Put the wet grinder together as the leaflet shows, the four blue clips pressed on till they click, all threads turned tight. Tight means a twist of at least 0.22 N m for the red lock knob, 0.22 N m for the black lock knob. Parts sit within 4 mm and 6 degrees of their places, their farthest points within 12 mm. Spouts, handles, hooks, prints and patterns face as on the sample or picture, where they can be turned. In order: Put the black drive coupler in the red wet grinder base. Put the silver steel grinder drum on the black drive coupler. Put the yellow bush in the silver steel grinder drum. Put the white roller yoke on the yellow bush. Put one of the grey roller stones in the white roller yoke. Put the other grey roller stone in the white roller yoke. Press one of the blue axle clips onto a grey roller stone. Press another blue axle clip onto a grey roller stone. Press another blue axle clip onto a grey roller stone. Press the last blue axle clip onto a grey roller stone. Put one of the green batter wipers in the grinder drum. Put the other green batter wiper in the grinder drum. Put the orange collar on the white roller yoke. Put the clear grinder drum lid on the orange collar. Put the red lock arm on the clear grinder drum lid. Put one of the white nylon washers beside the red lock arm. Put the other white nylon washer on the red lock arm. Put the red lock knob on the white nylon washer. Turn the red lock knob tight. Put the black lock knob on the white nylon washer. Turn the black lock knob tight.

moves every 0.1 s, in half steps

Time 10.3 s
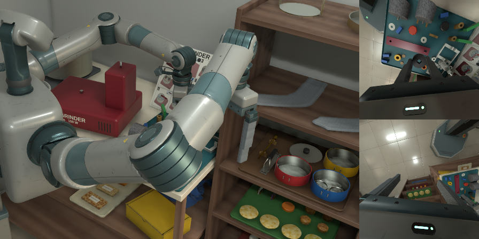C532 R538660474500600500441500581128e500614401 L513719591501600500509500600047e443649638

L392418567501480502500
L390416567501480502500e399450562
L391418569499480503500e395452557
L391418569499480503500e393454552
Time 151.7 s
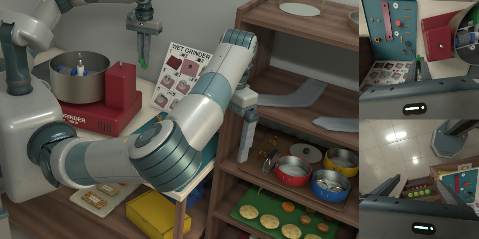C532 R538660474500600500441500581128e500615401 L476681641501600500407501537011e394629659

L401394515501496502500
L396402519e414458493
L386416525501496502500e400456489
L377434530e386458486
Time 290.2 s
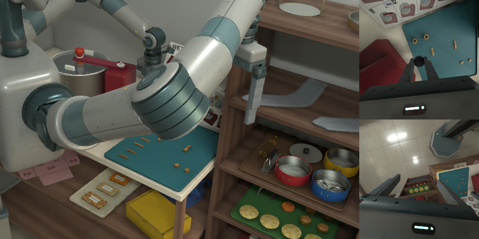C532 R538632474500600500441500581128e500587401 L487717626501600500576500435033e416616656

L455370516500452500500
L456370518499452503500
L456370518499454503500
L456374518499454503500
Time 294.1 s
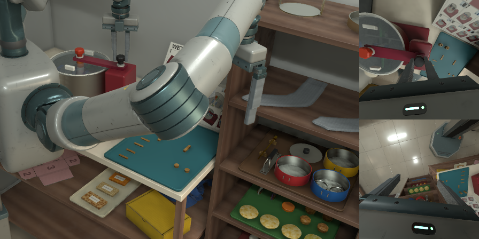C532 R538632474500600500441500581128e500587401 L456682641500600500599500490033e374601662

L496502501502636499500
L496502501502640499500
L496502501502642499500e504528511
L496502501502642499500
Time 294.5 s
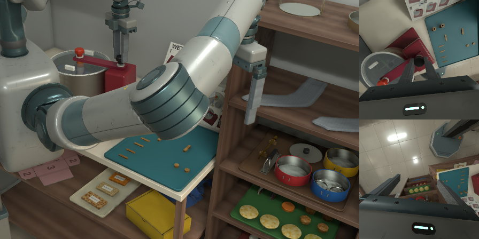C532 R538632474500600500441500581128e500587401 L456682641500600500563500423033e374605664

L496502501502642499500
L496502501500642500500e503524509
L496502501500642500500
L496502501500642500500
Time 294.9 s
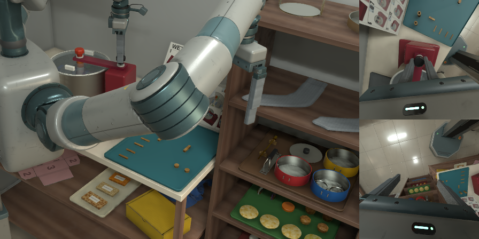C532 R538632474500600500441500581128e500587401 L456682641500600500488500401033e375609665

L496502501500642500500e503522508
L496502501500642500500
L496502501499642498500
L496502501499642498500e505524507
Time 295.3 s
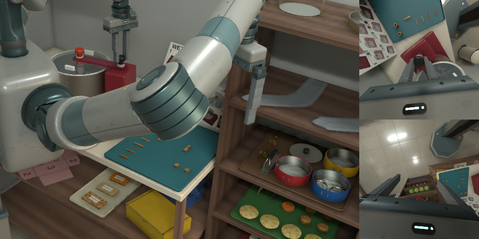C532 R538632474500600500441500581128e500587401 L456682641500600500420500440033e375613666

L496502501500642500500
L496502501500642500500e502518506
L496502501500642500500
L496502501500642500500e502518506
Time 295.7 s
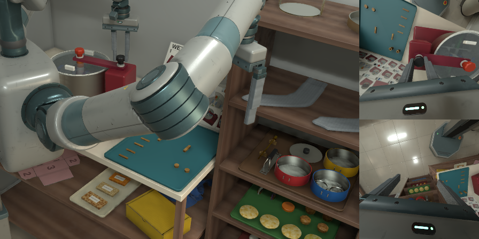C532 R538632474500600500441500581128e500587401 L456682641500600500400500505033e375616667

L496502501500642500500
L496502501500642500500
L496502501500642500500e506520504
L496502501500642500500
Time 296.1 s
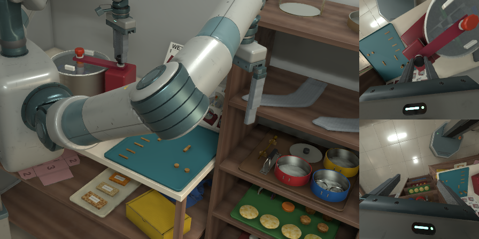C532 R538632474500600500441500581128e500587401 L456682641500600500443500582033e376619668

L496502501500634500500e503514503
L496502501500596500500
L496502501500554500500
hold
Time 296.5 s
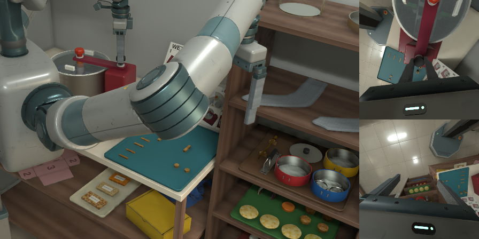C532 R538632474500600500441500581128e500587401 L456682641500600500499500600033e376621669

hold
hold
hold
L496500501500500500514
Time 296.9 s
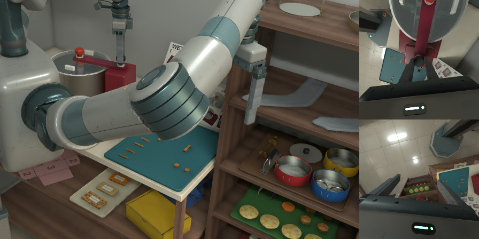C532 R538632474500600500441500581128e500587401 L456682641500600500502500600033e376621669

L496500501500492500500
L498498501500456500500
L497496499500414500500e503488497
L499496498500382500500
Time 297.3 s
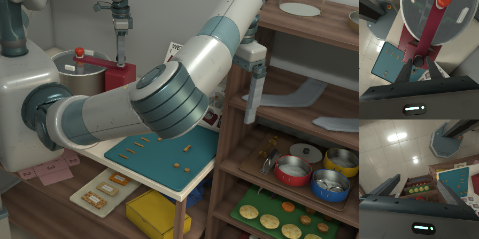C532 R538632474500600500441500581128e500587401 L456683641500600500473500596047e376621669

L497496499500368500500
L497498499500364500500e501482496
L498498501500364500500
L498498501500364500500
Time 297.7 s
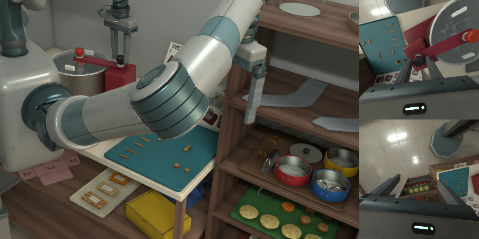C532 R538632474500600500441500581128e500587401 L456682641500600500414500551047e375618668

L497498499499364498500e500482494
L497498499499362498500
L497498499500362500500e500478494
L497498499500362500500
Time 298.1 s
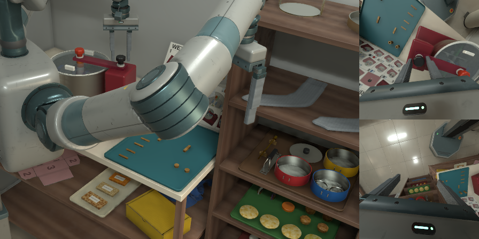C532 R538632474500600500441500581128e500587401 L456682641500600500403500475047e375615667

L497498499500364500500e502478493
L497500499500364500500
L497500499499364498500
L497498499500362500500e500480494
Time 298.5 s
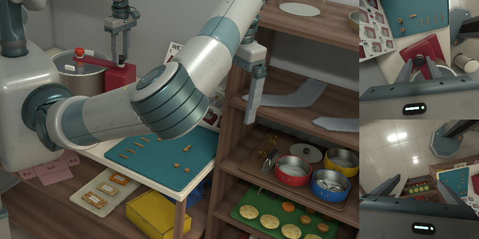C532 R538632474500600500441500581128e500587401 L456683641500600500449500414047e375612666

L498498501500362500500
L498498501500362500500e503474490
L498498501500364500500
L497498499500364500500
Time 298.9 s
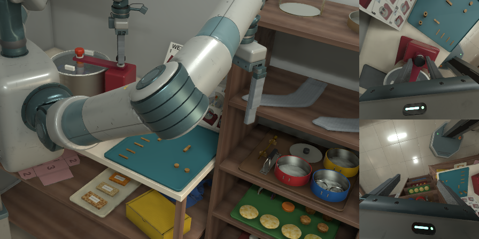C532 R538632474500600500441500581128e500587401 L456682641500600500525500403047e375608665

L497498499500364500500e503476490
L497498499502362499500
L497498499502362499500
L497498499502362499500e504472488
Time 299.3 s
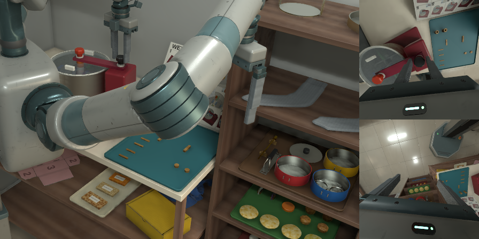C532 R538632474500600500441500581128e500587401 L456682641500600500586500450047e374604663

L497500499500364500500
L498498501500364500500e505468485
L497498499500364500500
L498498501500362500500
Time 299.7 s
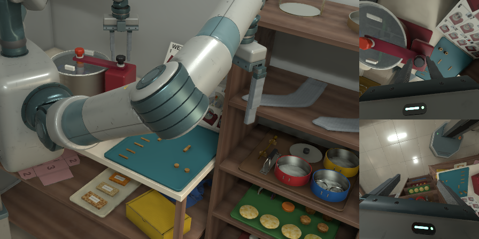C532 R538632474500600500441500581128e500587401 L456682641500600500597500525047e375599661

L497498499500370500500e505470483
L497498499500406500500
hold
L497498499500482500500
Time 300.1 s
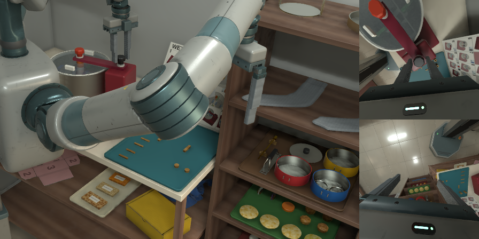C532 R538632474500600500441500581128e500587401 L456682641500600500573500569047e375595659

L496500501500496500473
hold
hold
hold
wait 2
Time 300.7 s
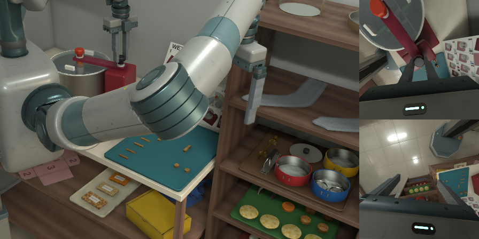C532 R538632474500600500441500581128e500587401 L456682641500600500572500569033e375595659

L498500501500544500500e500532517
L498500501500588500500
L498500501500622500500
L498500501500634500500
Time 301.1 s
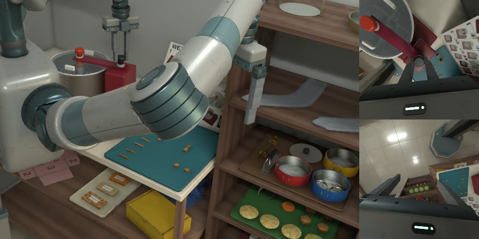C532 R538632474500600500441500581128e500587401 L456682641500600500592500538033e375600661

L498500501500636500500
L498500501500638500500e500528513
L496500501500638500500
L496500501500638500500
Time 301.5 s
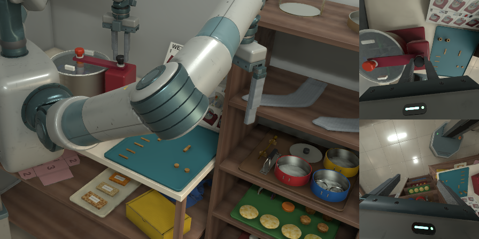C532 R538632474500600500441500581128e500587401 L456682641500600500593500462033e375605663

L496500501500636500500e502524510
L496500501500636500500
L496500501500636500500
L496500501500638500500e503520508
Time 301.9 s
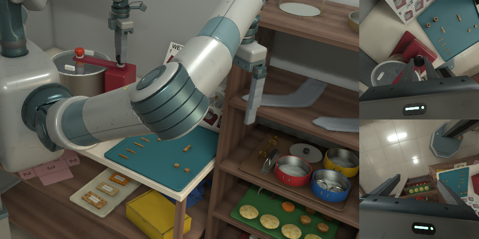C532 R538632474500600500441500581128e500587401 L456682641500600500539500408033e375609665

L496500501500638500500
L496500501500638500500
L496500501500638500500e505520507
L496500501500636500500
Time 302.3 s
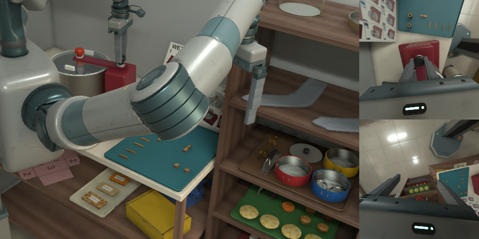C532 R538632474500600500441500581128e500587401 L456683641500600500462500407033e375613666

L496500501500636500500
L496500501500636500500e504518505
L496500501500638500500
L497500503500638500500
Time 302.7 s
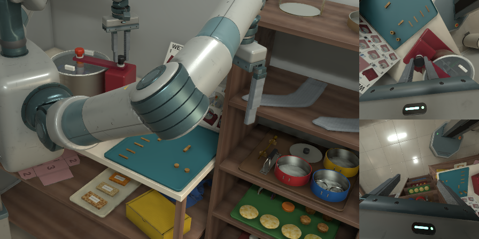C532 R538632474500600500441500581128e500587401 L456683641500600500408500461033e375616667

L497500503500638500500e504518505
L497500503500638500500
L497500503502636499500
L497500503502636499500e506518504
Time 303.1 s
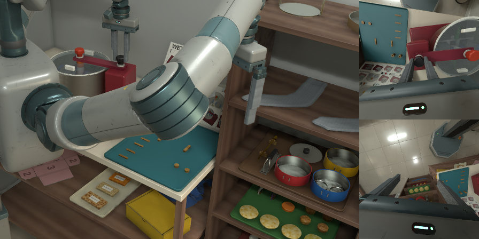C532 R538632474500600500441500581128e500587401 L456683641500600500407500538033e375619668

L497500503500636500500
L497500503500638500500e505512502
L497500503502638499500
L499500503502630499500
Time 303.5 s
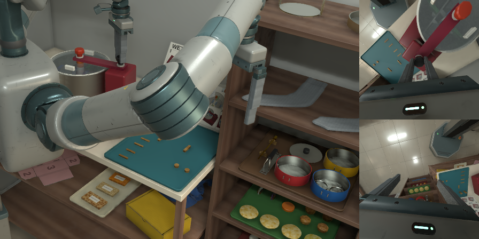C532 R538632474500600500441500581128e500587401 L456683641500600500461500592033e376621669

L499500503500594500500
L499500503500552500500
hold
hold
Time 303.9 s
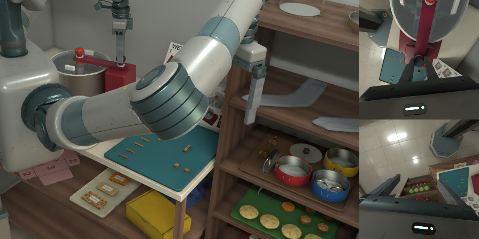C532 R538632474500600500441500581128e500587401 L456683641500600500502500600033e376623669

hold
hold
L498498501500498500514
hold
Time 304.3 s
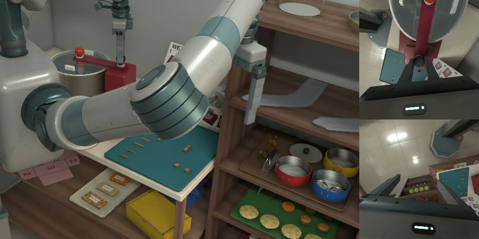C532 R538632474500600500441500581128e500587401 L456683641500600500502500600047e376623669

hold
L497498499
L497498499502478499500
L497498499502436499500e499488498
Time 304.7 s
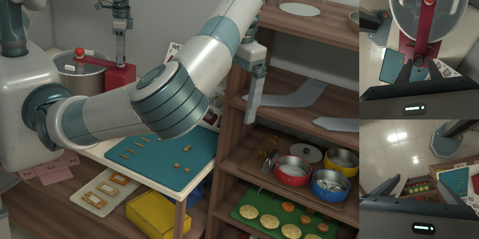C532 R538632474500600500441500581128e500587401 L456683641500600500501500600047e376623669

L497498499500396500500
L497498499499372498500
L497500499499364498500e499486496
L497500499500364500500
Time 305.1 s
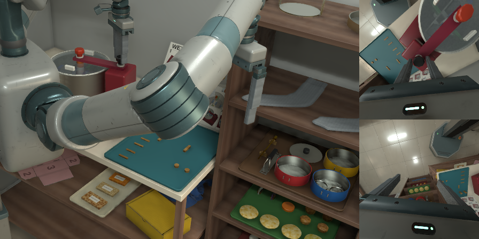C532 R538632474500600500441500581128e500587401 L456683641500600500440500580047e376621669

L497498499500364500500e500476494
L497498499500364500500
L498498501500362500500
L497498499499362498500
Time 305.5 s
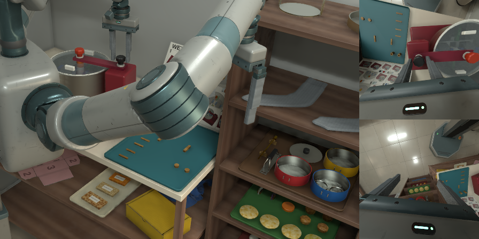C532 R538632474500600500441500581128e500587401 L456683641500600500401500514047e375618668

L498498501499362498500e500480494
L497498499500362500500
L497498499500364500500
L497498499500364500500
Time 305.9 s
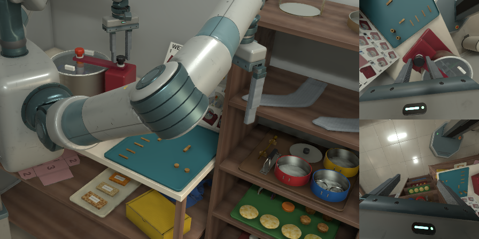C532 R538632474500600500441500581128e500587401 L456683641500600500420500440047e375615667

L498498501500364500500e501484496
L498498501500362500500
L498498501500362500500e497474492
L497500499500362500500
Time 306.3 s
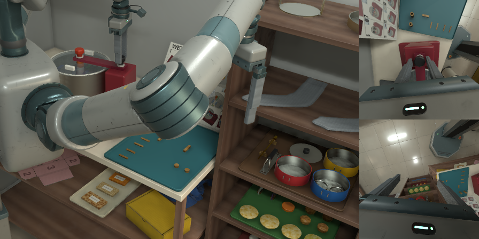C532 R538632474500600500441500581128e500587401 L456683641500600500486500401047e375612666

L497498499500364500500
L497498499502364499500
L497498499502364499500e501476491
L497498499502362499500
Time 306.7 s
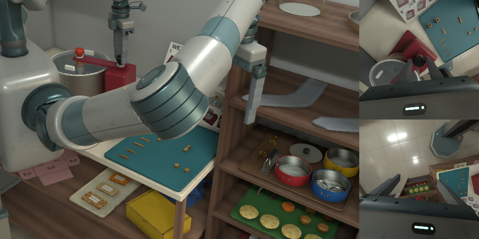C532 R538632474500600500441500581128e500587401 L456683641500600500560500420047e375608665

L497498499500362500500
L497498499500362500500e503474490
L497498499500364500500
L498498501500364500500
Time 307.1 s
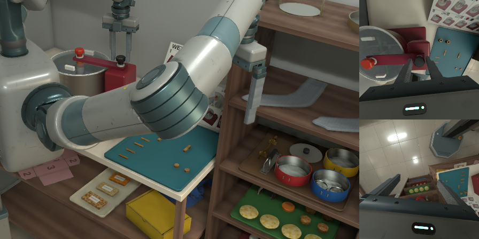C532 R538632474500600500441500581128e500587401 L456683641500600500599500486047e375604663

L496500499500364500500e503472486
L498498501500362500500
L497498499500386500500
L497498499500428500500
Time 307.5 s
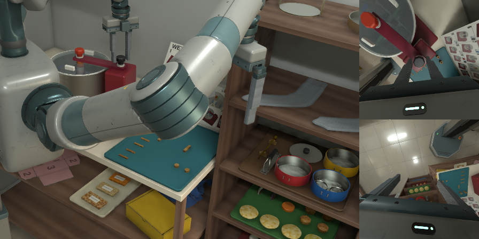C532 R538632474500600500441500581128e500587401 L456683641500600500581500559047e375599661

L497498499500468500500
hold
L498498501500498500473
hold
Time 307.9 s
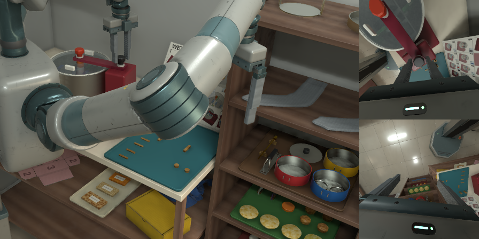C532 R538632474500600500441500581128e500587401 L456683641500600500572500570035e375599661

hold
hold
hold
hold
L498500501502544499500
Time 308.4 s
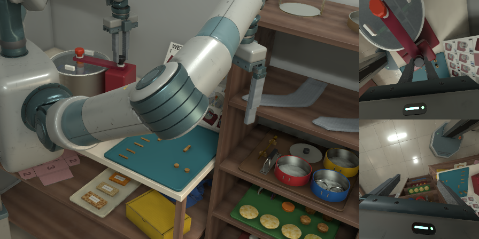C532 R538632474500600500441500581128e500587401 L456683641500600500572500569033e375599661

L498500501502588499500e502520510
L498500501500622500500
L498500501500634500500e500524513
L498500501499636498500
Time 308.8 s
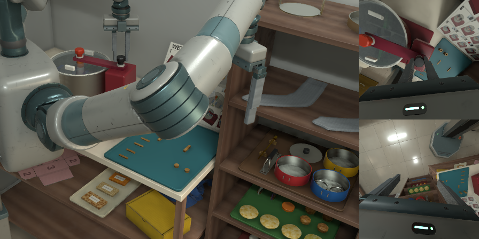C532 R538632474500600500441500581128e500587401 L456683641500600500599500510033e375602662

L497500499499638498500
L497500499500638500500e502526510
L496500499500638500500
L496500499500636500500
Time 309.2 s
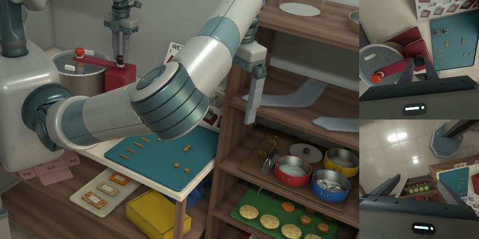C532 R538632474500600500441500581128e500587401 L456683641500600500577500437033e375606664

L496500499500636500500e501520508
L496500499500636500500
L496500499500638500500
L496500501500638500500
